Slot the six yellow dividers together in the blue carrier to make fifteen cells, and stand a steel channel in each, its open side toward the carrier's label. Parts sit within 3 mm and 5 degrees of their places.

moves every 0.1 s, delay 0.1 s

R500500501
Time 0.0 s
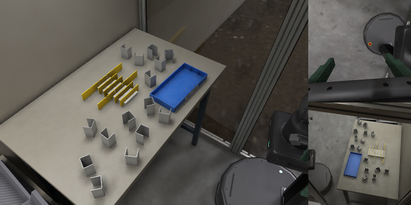C548 R616681337500600500536500593110e660574403

B504500498
B513501492
B526502485
B539503477
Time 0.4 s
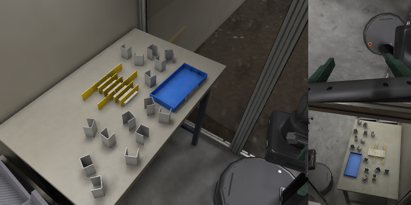C548 R613681339500600500537500593110e658574404

B550503471
B557503467
B562503464
B564503462
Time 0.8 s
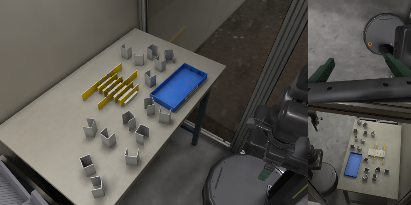C548 R586681352500600500545500589110e639574412

B563503462
B559503465
B553503469
B544502474
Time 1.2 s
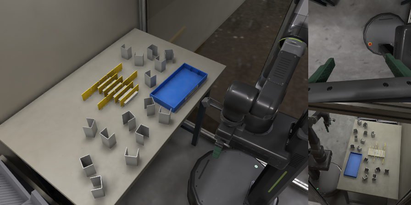C548 R556681371500600500554500584110e615574424

B532502481
B519501489
hold
hold
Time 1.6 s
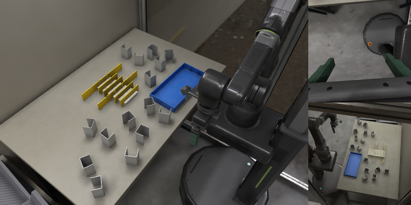C548 R543681380500600500559500581110e603574433

hold
hold
hold
R496501506500498500460
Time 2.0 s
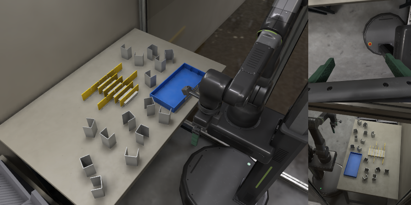C548 R544681380500600500559500581110e603574433

R491503512500495500460
R482505522500491500460
R473508531500486500500
R465511541500482500460
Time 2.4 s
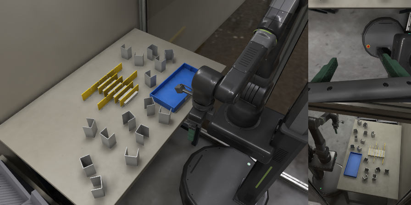C548 R538683387500600500550500587087e602574432

R459512548500479500460
R456513551500478501460
R456513552500478501460
R456513552501477501467
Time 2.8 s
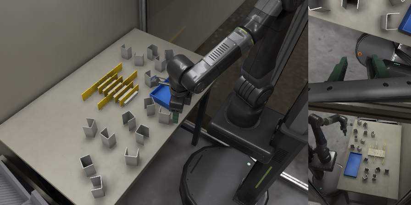C548 R521688406501600499522501598042e594575429

R456513552501477501500
R456514552501477501500
R456514552501477501500
R456513552501477501500
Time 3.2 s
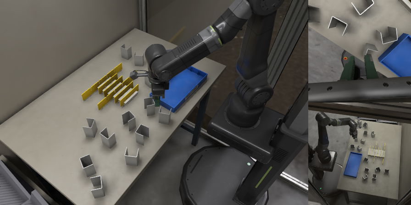C548 R503694428501600499488501599020e578578428

R456513552501477501500
R456513551501478501500
R456513551501478501500
R456513551501477500500
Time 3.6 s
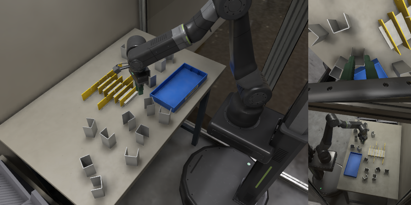C548 R484700450500600499456501590020e559585434

R457514551501477500500
R457517550500478501500
R460521547500479501500
R469528538501483501500
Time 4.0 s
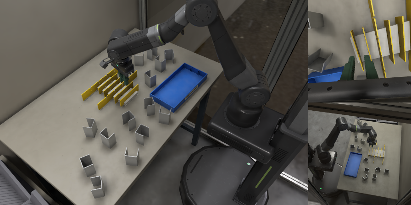C548 R465707472501600499430501571020e540596444

R479531526501488501500
R489525513
R496517504500498501500
R500508500
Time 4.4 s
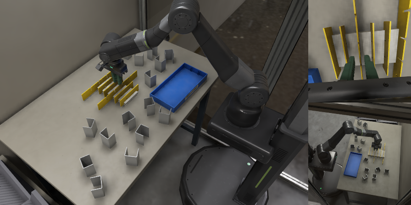C548 R457718481501600500420501560020e528608450

hold
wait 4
R502499500
R503498500
hold
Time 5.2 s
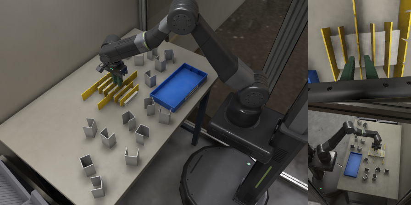C548 R457720481500600500420500560020e527609451

hold
hold
R501507500
R501515500
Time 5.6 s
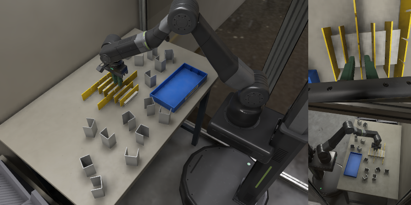C548 R458720481500600500420500560020e528608451

R501520500
R501520501
R501514500
R501506500501500500480
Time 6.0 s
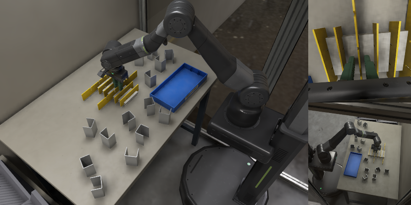C548 R458728481500600500420500560020e525612451

hold
hold
hold
hold
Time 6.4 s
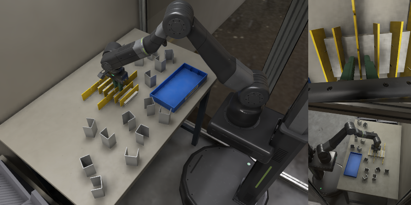C548 R457729481501600501420500560012e524613451

hold
R501498500
R501493500
R501486500
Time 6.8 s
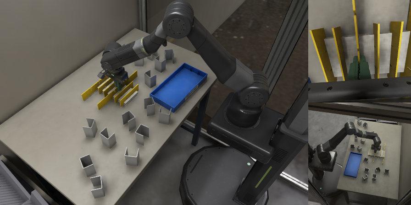C548 R458729481501600501420500560002e524613451

R501474500
R503462501
R511452501
R523449501
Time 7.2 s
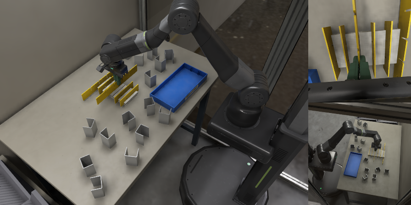C548 R458717481500600501420500560002e528608450

R541459502
R555474503501501500500
R563488504
R565496503501501500500
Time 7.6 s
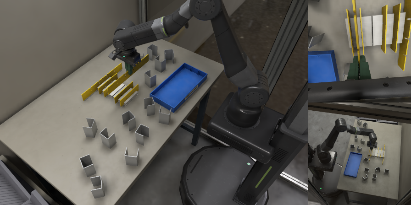C548 R476702482500600502420499560002e545594449

R566499503501502499500
R566499503502502499500
R565499503
R565500503501501500500
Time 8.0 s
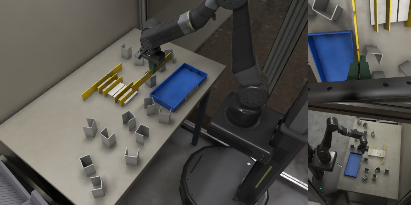C548 R504701483500600503422498562002e563583447

R564502503501501500500
R561505503502501499500
R553512503
R544520502501501499500
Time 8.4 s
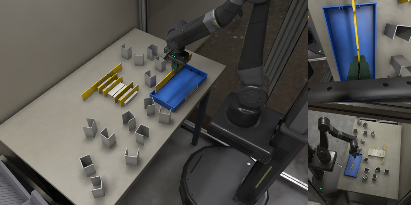C548 R531703484500600505422497563002e581577444

R529528501
R515532501
R505526500
R501517500
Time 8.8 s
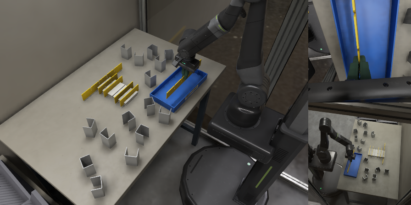C548 R541715485501600506423497563002e579578447

hold
R501502500
hold
hold
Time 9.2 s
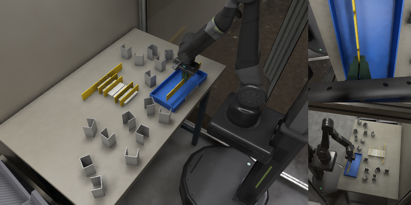C548 R542718485501600506423497564002e574580449

hold
hold
hold
R499500500
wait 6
R501503499
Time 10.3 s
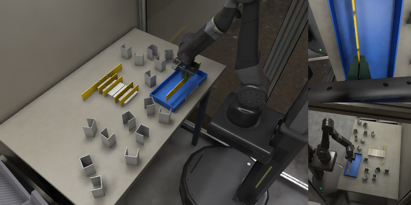C548 R541718485501600506423497564002e574580449

R501506499500500501500
R500505500
R500503500
R501502499
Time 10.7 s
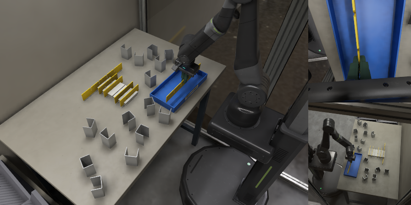C548 R541720485500600506423496563002e572580450

R502501498500499500500
R503500499501499499500
R502500499
R500501499500499500500
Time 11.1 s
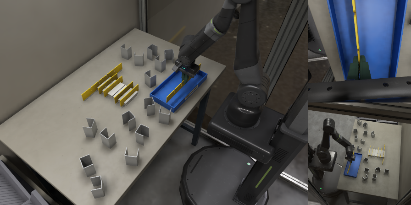C548 R542721484500600506423496563002e572581450

R499502500499500501500
R499503500
R499504500499500501500
R500503500499499501500
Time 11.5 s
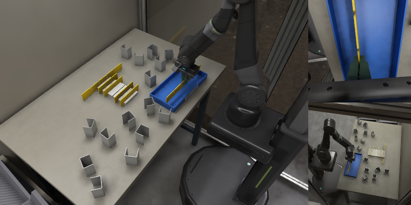C548 R541722484499600505423496563002e571581451

R500502499499500501500
hold
R501500498499501500500
hold
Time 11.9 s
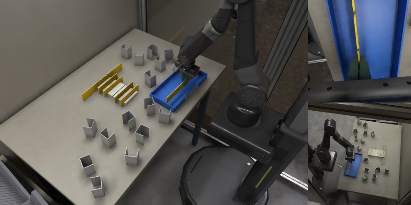C548 R541723484498600504423496563002e570581451

R501500498499501500500
R501500499
R500501500498500499500
R500503500
R500505500498500499500
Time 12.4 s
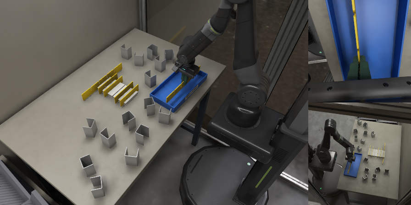C548 R541723484499600502423498564002e569582452

hold
hold
R500500500500500500500
hold
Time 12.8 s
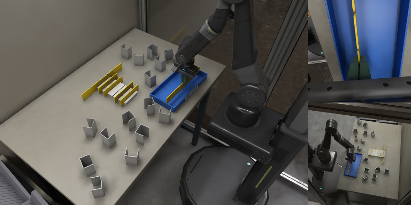C548 R541724484500600501423499564002e568583453

hold
R501504499
R501509499
R501510500
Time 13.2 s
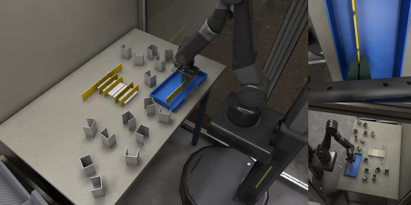C548 R541726484500600501423499564002e567583454

R500509500
R500506500
R501504499500500500518
hold
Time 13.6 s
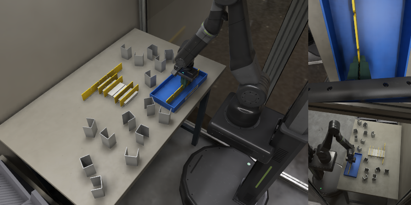C548 R541729485500600501423500564002e562585456

hold
hold
hold
hold
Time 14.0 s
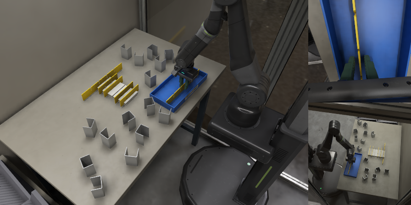C548 R541730484500600501423500564020e562585456

R500498500
R500493500
R500486500
R499473500
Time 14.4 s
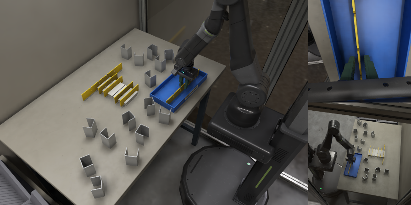C548 R541728485500600501423499564020e563585455

R494461501
R476458502
R457464504
R442477506499499500500
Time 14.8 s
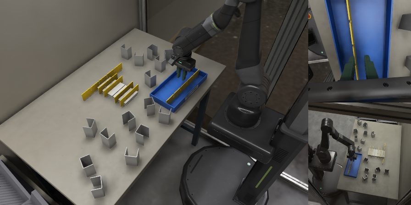C548 R534712485500600501423499564020e575579449

R435490507
R432497508500499500500
R433499507500499500500
R434500507
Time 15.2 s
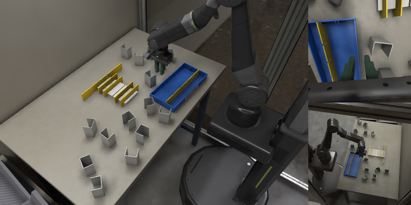C548 R506708489500600500422500562020e564584451

R434500507500499501500
R434500508
R434500507500499501500
R434500507
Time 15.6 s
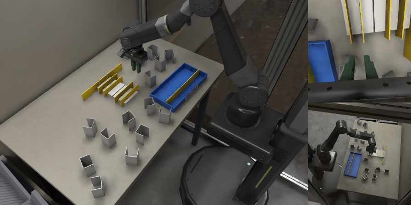C548 R478708492500600500421500562020e546594454

R434500507500499501500
R434503507
R437508507500499501500
R450518506
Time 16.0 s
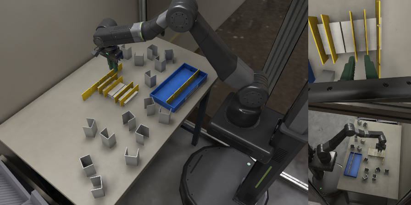C548 R449709495500600500420500561020e527610457

R466525504
R483522503
R495516501
R501508501
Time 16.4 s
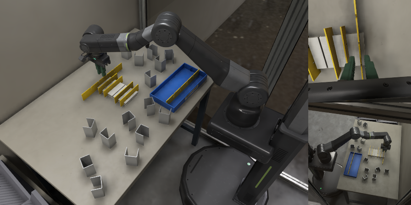C548 R436718497500600500420500560020e515627459

R501502500
hold
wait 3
R503498501
hold
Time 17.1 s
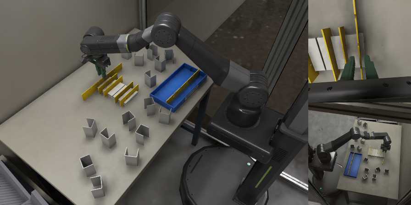C548 R436720497500600500420500560020e514628459

hold
hold
R501507500500499500500
R501515500
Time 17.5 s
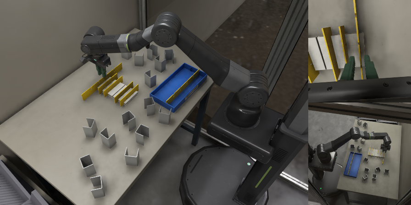C548 R436720497500600500420500560020e515628459

R501520500
R501520500
R501514500
R501506500500500500480
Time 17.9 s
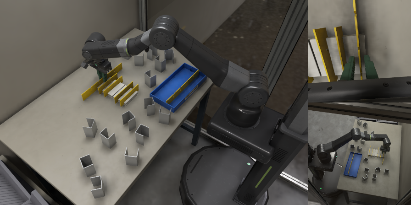C548 R436728497500600500420500559020e513631460

hold
hold
hold
hold
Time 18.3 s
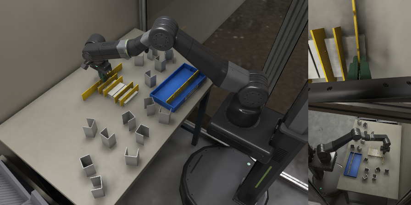C548 R436729497500600500420500559002e512632460

hold
R501498500
R501493500
R501486500
R501474500
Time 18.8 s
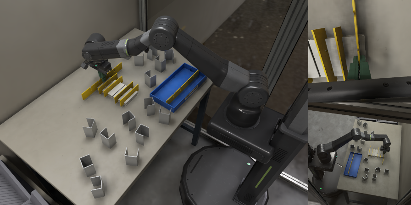C548 R436728497500600500420500559002e512632460

R503463500
R511452500
R522449500
R539458499501501500500
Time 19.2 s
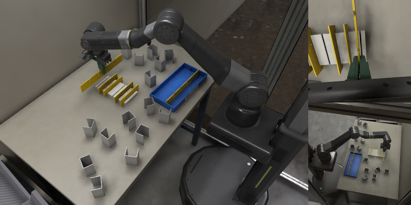C548 R438711497500600500420500559002e517624459

R554474498
R563487497501501500500
R565495498501501500500
R565498497501501499500
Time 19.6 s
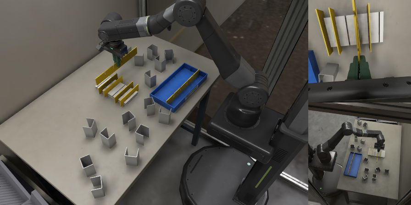C548 R461702496499600502420498561002e533604456

R565499497501501499500
R565499498501501499500
R565499498501501500500
R564499497501501500500
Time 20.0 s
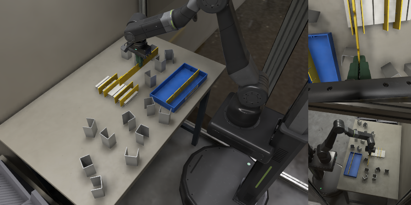C548 R489701495500600503421498562002e551590454

R564499497501501499500
R563502497501501499500
R560505497501501499500
R552512497501501500500
